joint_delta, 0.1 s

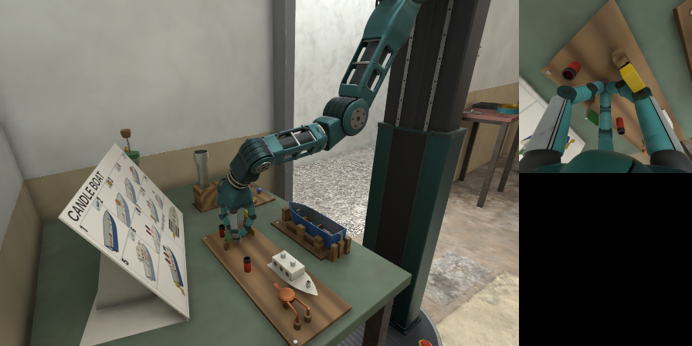R joints 6 22 63 -37 -68 -110, 522 -112 39, 0 0 -100, -38 92 0, 4, tips 0 -11 152, 9 5 152, -8 5 152. Torso joints 796. Base. Camera 811 435 460, -52 -77 -38, -82 57 -3

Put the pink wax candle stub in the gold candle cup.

R500502493499504503496t500506498i492495496m508495496 B500500500
